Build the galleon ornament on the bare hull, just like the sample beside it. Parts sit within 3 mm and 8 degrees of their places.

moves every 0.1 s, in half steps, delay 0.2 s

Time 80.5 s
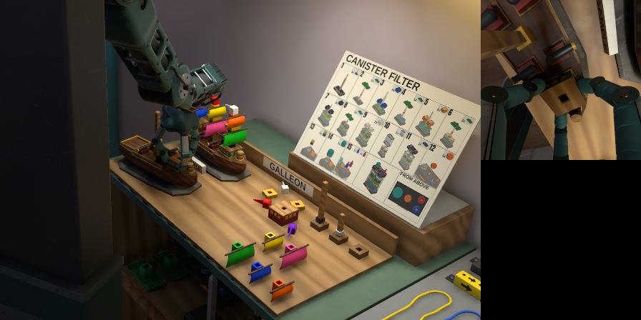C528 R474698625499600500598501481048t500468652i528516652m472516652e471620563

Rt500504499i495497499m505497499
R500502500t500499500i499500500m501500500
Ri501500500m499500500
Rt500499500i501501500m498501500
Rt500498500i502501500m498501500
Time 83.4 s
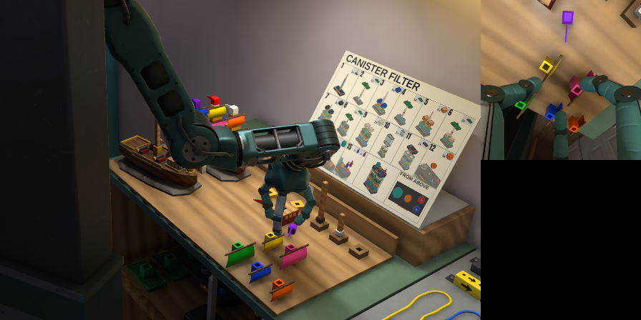C528 R539695553499600500567501426057t500463652i532518652m468518652e488631522

R504520495498502499500
R501504503
hold
hold
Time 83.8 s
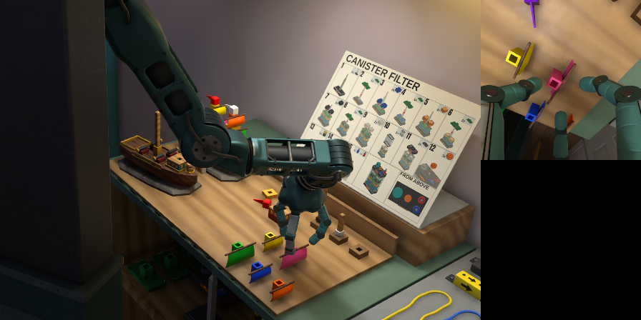C528 R545700546500600500563500422057t500463652i532518652m468518652e493629520

hold
R499520497t500501500i499499500m501499500
R499542497503500499500t500503499i496498499m504497499
R498550499t500501500i499499500m501499500
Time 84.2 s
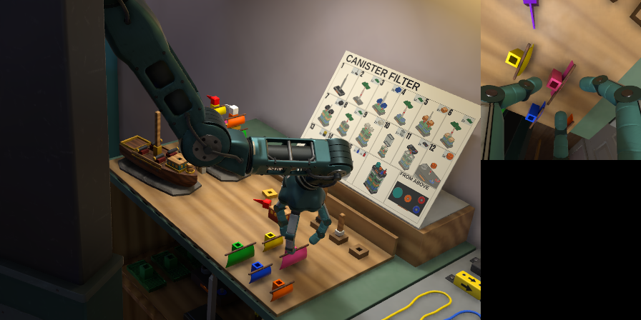C528 R545700547500600500563500422057t500463652i532518652m468518652e493628520

R500544500t500503499i497498499m504498499
R500526500t500500501i501501501m499501501
R500510500
hold
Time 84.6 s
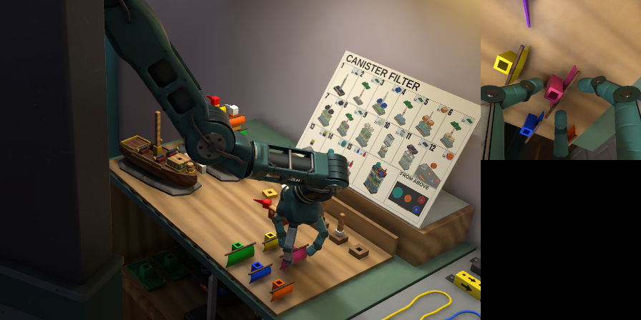C528 R544709547500600501563500422053t500465652i530517652m470517652e495627521

R500500500
hold
R500500500
Rt500503500i497498500m503498500
Rt500506500i495497500m505497500
hold
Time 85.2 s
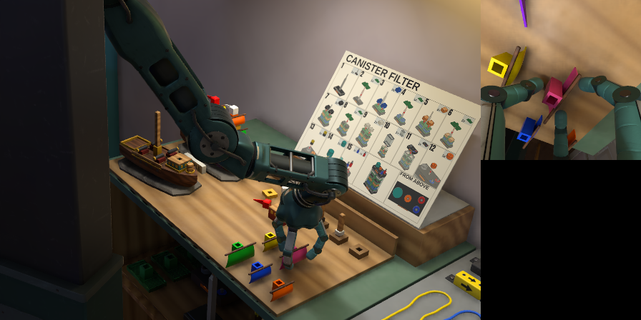C528 R545710547500600501563500422053t500465653i530518653m470517653e496627521

Rt500506500i495497500m505497500
Rt500506500i495497500m505497500
Rt500506500i495497500m505497500
Rt500506500i495497500m505497500
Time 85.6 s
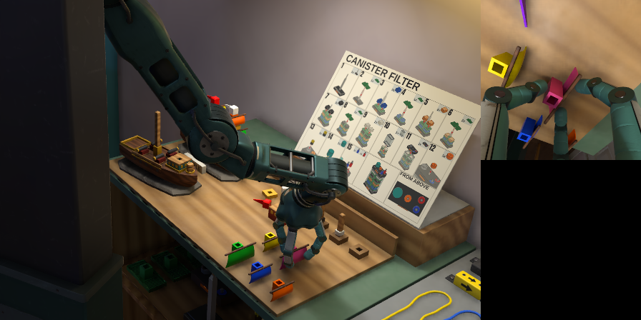C528 R545710547500600501563500422039t500473653i524514653m476514653e496627521

Rt500500499i499500500m503498500
Rt500505498i495497498m505497498
Rt500508497i491495496m509495496
R500496500t500512496i489493495m511494495
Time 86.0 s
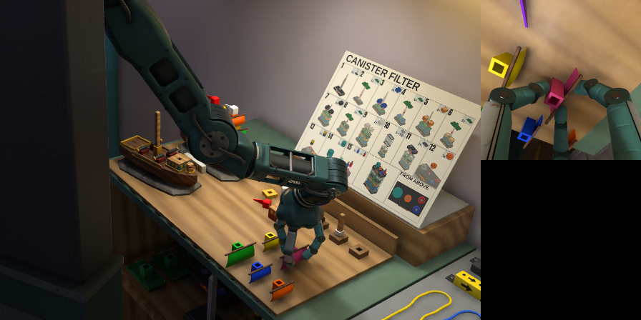C528 R545710547500600501563500422035t500474653i523513653m478513653e496627521

R499476502m510494495
R495454507t500511496i493495497m508495496
R473438529500498500500i493495497m506496497
R449432554500496500500i494495497m506496497
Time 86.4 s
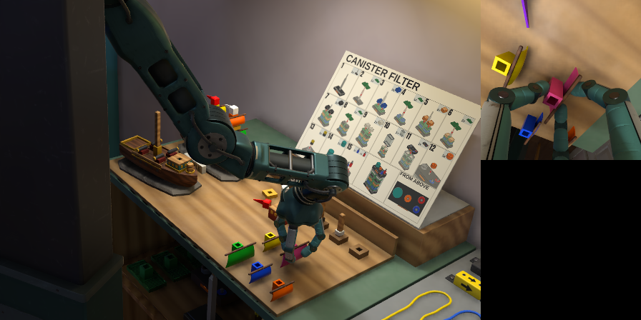C528 R545707547500600501563500422030t500474653i519511652m482511652e495627521

R429440575499496502500i494495497m506495497
R422450585499496502500i494495497m506495497
R416456589499494502500i494494497m506495497
R418456590500494500500i494494497m505495497
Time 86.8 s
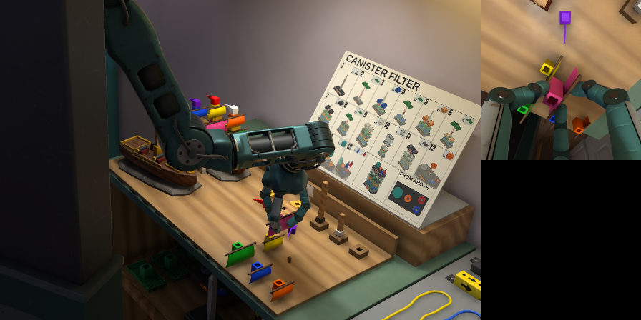C528 R532693560500600500565500424030t500474653i519511652m482511652e482633523

R419456588500494500500i495494497m505494497
R419458588502496501500i495493497m505494497
R419458588502496501500i495493497m505494497
R418456590502494501500i495493497m505494497
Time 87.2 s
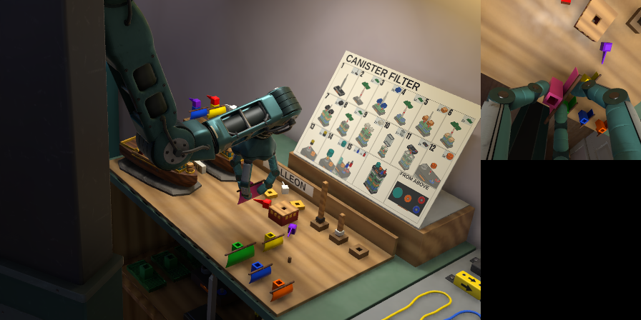C528 R517686576501600499568499426030t500474653i519511652m482511652e475635526

R420456589502494501500i495493497m504493497
R420458589501494503500t500512495i495493497m504493497
R419458588i496493497m504493497
R419456588502496501500i496493497m504493497
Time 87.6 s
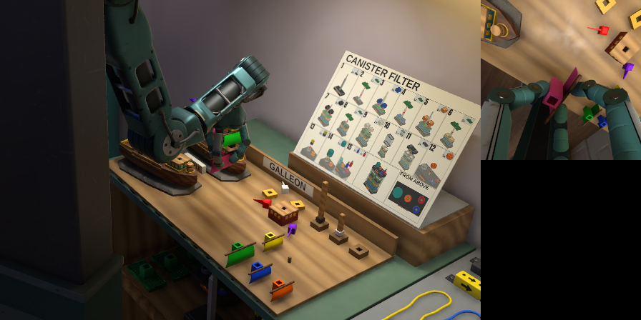C528 R500677594501600500570500429030t500474653i519511652m482511651e471635532

R419456588500494500500i496492497m504493497
R419456588500494500500i496492497m503493497
R420456589502494501500i496492498m503493498
R419458588i496492497m503493498
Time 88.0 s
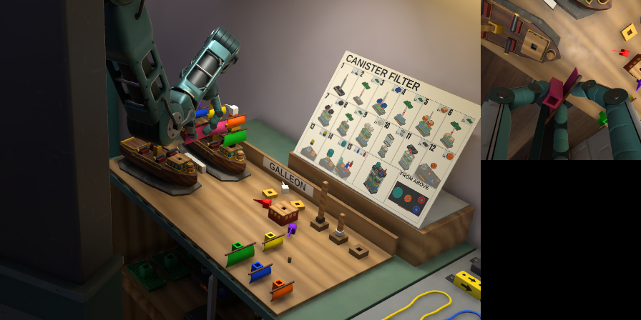C528 R484668613500600500573499431030t500474653i519511651m481511651e469632543

R422458585502496501500i496492497m503493498
R426464580500496500500i496492497m503493498
R445488559500496500500i497492497m503493498
R469514536i497492497m503493498
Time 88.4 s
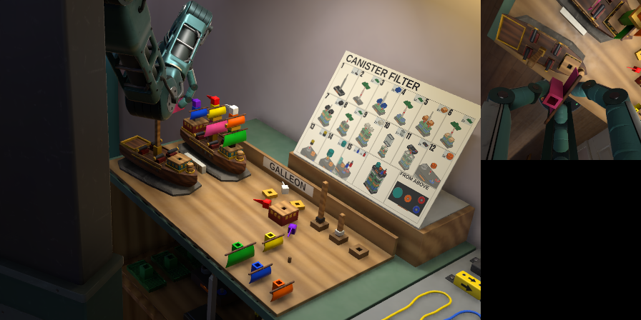C528 R467659630500600500575500434030t500474653i519511651m481511651e465625557

R489518513i497492497m503493498
Ri497492498m503493498
R501500498i497492498m503493498
Ri497492498m503493498
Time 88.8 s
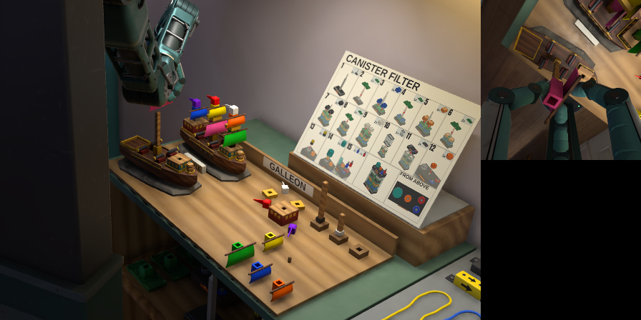C528 R461660637501600500576499435030t500474653i519511651m481511651e462621564

R500504500501500503500i497492498m503493498
R500514500i497492498m503493498
R501526498501500504500i497492497m503493498
R501528498t500512495i497492497m503493498
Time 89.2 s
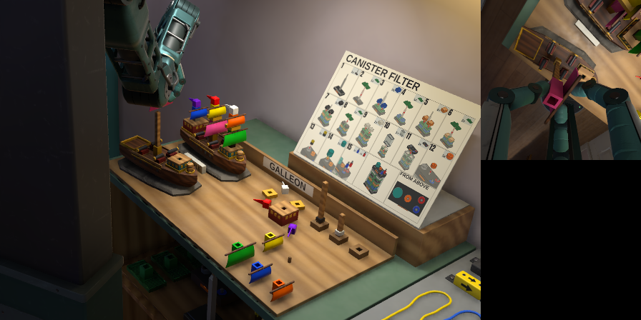C528 R461661637500600500576501435030t500474653i520511651m481511651e462622563

R501526498i497492497m503493498
R501534498i497492498m503493498
R500548500i497492498m503493498
R500558500i497492498m503493498
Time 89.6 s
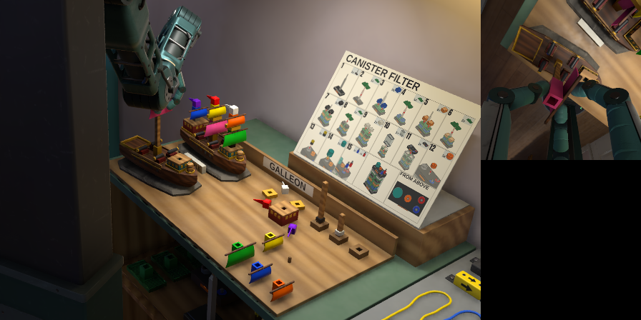C528 R461667637498600501576502435030t500474653i519511651m481511651e462623562

R500562500i497492498m503493498
R500562500i497492498m503493498
R500562500i497492498m503493498
R500556500i497492498m503493498
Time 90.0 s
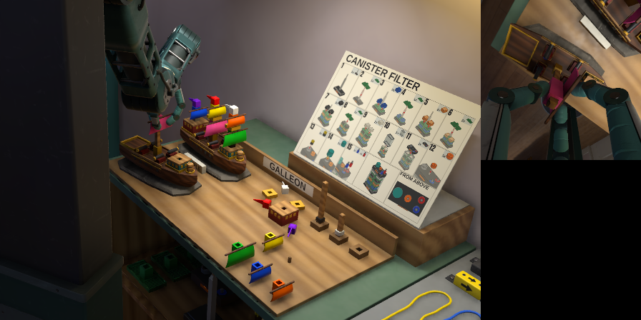C528 R461679637498600500576502435030t500474653i520511651m481511651e462623561

R500546500i497492498m503493498
R500526500i497492497m503493498
Ri497492497m503493498
Ri497492498m502493498
